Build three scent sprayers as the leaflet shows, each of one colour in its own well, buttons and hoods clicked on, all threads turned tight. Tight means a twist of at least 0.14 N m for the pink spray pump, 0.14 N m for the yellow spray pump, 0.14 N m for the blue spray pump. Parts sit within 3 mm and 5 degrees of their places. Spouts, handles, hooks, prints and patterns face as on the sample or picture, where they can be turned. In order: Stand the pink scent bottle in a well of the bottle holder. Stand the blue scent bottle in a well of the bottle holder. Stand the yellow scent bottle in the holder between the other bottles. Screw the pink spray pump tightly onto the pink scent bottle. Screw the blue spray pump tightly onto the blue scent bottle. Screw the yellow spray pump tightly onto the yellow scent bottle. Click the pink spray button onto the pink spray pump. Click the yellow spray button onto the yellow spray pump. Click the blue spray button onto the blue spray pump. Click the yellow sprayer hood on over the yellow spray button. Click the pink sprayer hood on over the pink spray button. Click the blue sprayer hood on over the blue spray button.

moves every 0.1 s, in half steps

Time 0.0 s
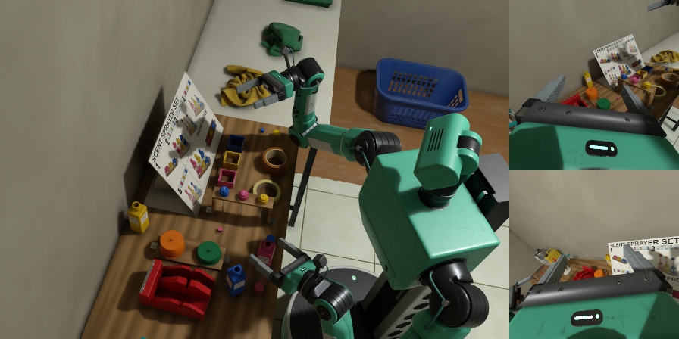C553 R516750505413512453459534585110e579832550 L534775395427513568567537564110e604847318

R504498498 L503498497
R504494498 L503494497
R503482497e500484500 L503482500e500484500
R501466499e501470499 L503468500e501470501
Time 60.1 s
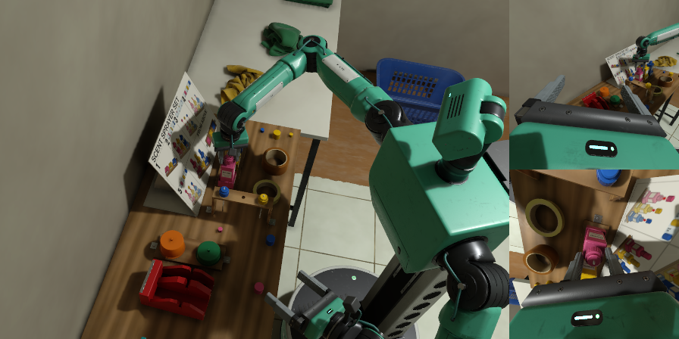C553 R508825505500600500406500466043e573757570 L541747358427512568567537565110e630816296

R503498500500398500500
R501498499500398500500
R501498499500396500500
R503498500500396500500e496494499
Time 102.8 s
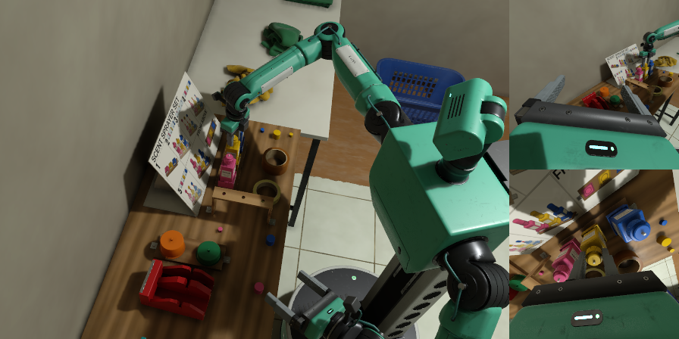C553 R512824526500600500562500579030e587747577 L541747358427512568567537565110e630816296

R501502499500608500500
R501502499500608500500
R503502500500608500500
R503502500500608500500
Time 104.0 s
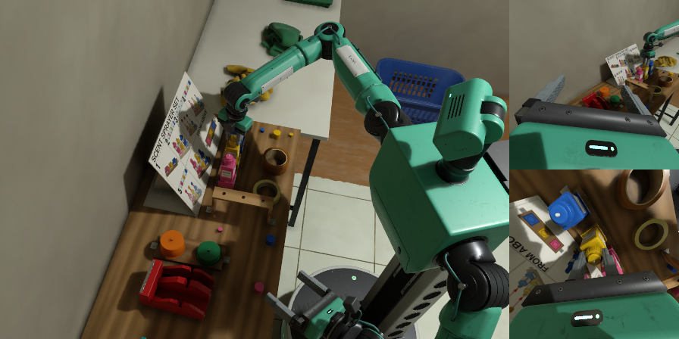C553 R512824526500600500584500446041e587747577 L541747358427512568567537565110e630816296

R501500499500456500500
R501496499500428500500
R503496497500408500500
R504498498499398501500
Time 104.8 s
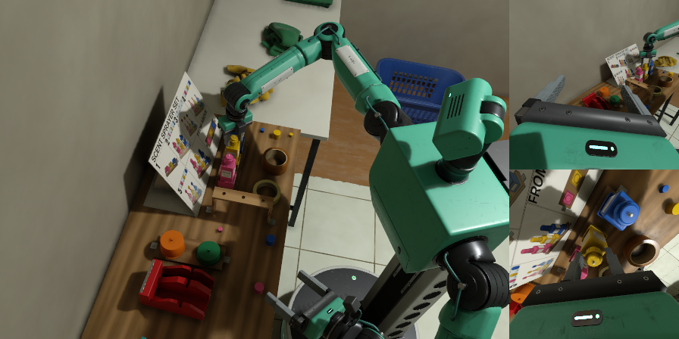C553 R512825526500600501577500563043e587747577 L541747359427512568567537565110e630816296

R501496499500396500500
R501498499499398501500
R504498498499398501500
R503498500500396500500
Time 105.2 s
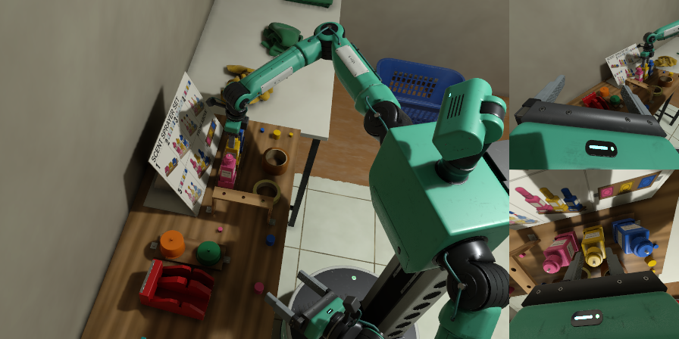C553 R512824526500600500511500599043e587747577 L541747359427513568567537565110e630816296

R503498500501396501500
R501498499499396501500
R501496499500396500500
R501498499500396500500
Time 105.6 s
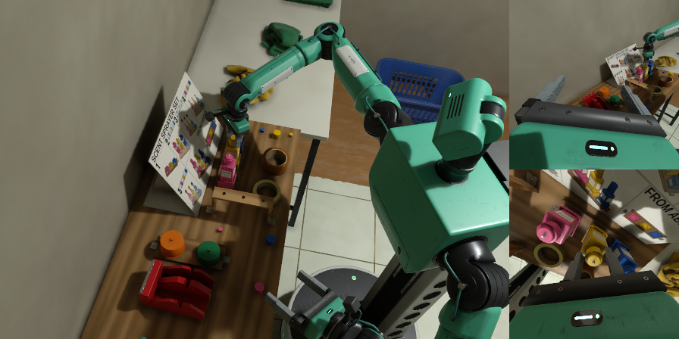C553 R512824526500600500439500579043e587747577 L541747359427512568567537565110e630816296

R504498498500396500500
R504498498499398501500
R503498500499398501500
R503498500500396500500
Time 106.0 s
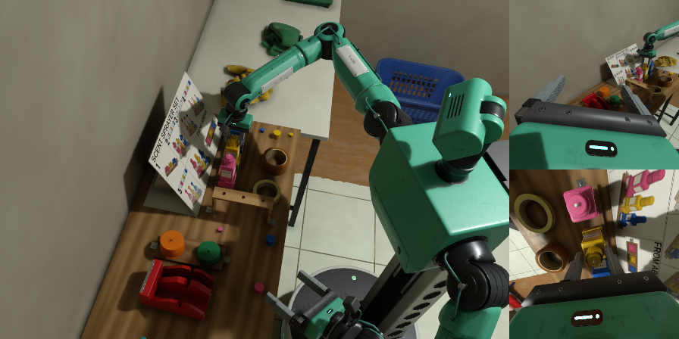C553 R512824526500600500401500514043e587747577 L541747359427512568567537565110e630816296

R501498499501396501500
R501498499501396501500
R501496499500398500500
R501496499500396500500
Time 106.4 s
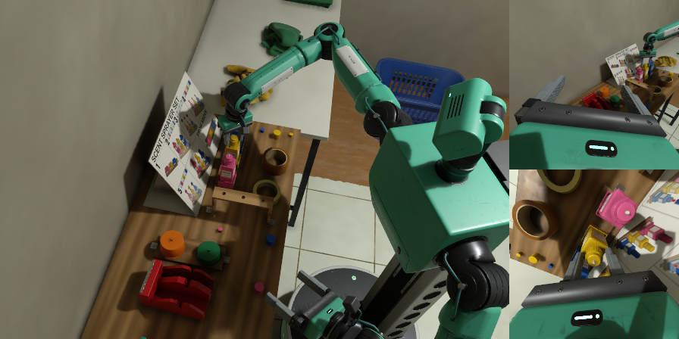C553 R512824526500600501419500441043e587748577 L541747358427512568567537565110e630816296

R503498500500396500500
R504498498500396500500
R504498498500404500500
R501498499500440500500
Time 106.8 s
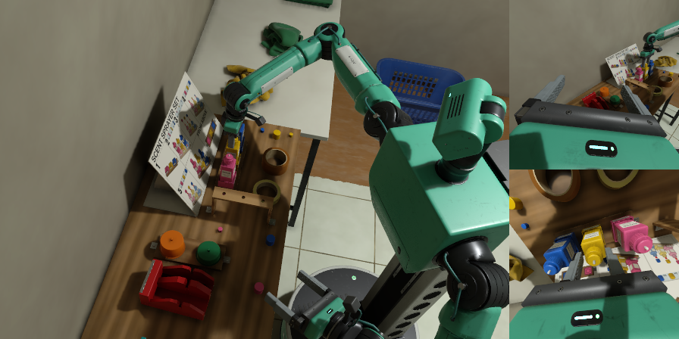C553 R512824526500600500481500402043e587748577 L541747359427512568567537565110e630816296

R501498499500478500500
hold
hold
R503498500500522500460
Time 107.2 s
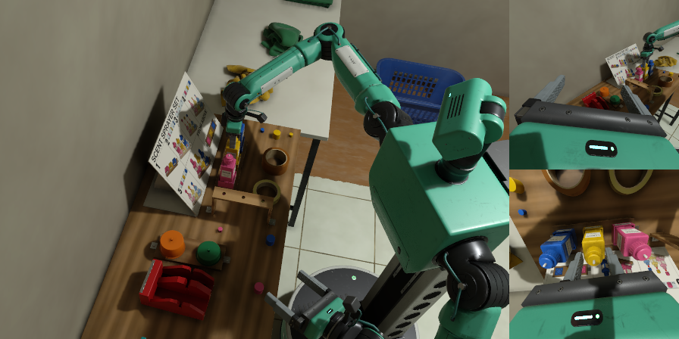C553 R512824526500600500491500400043e587748577 L541747359427512568567537565110e630816296

R503498500500546500460
R503498500500572500469
R501498499500592500500
R501498499500602500500
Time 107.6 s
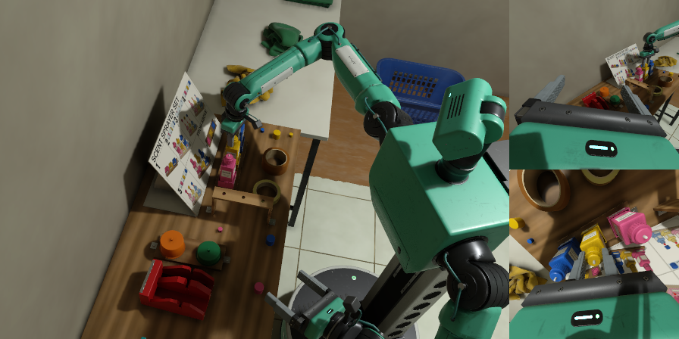C553 R512824526500600500444500417030e587748577 L541747359427512568567537565110e630816296

R501498499500602500500
R501498499500604500500
R503498497500604500500
R504498498501604501500
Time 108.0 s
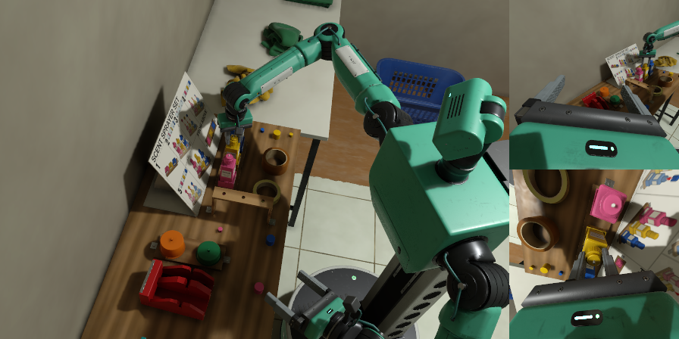C553 R512825526500600500402500479030e587748577 L541747359427513568567537565110e630816296

R504498498500604500500
R501498499500604500500
R501498499500604500500
R501498499500604500500
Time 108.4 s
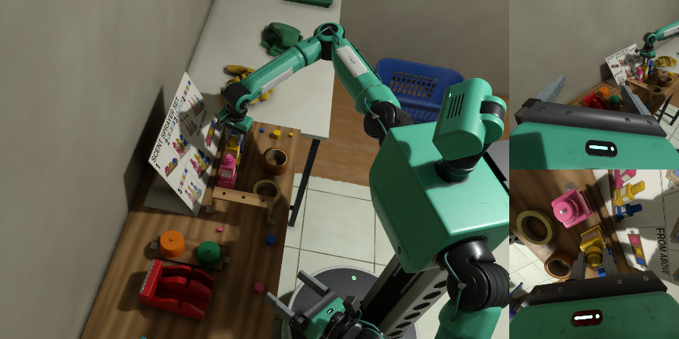C553 R512825526500600501415500553030e587748577 L541747359427512568567537565110e630816296

R501498499500604500500
R503498497500604500500
R504498498500604500500
R504498498500604500500
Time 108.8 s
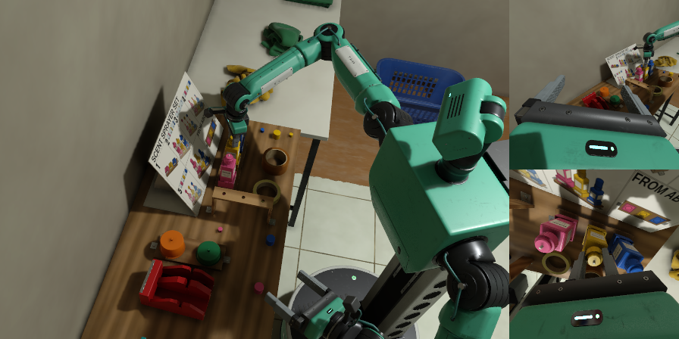C553 R512825526500600501476499597030e587748577 L541747359427513568567537565110e630816296

R501498499500604500500
R501498499500602500500
R501498499499604501500
R503498497499604501500
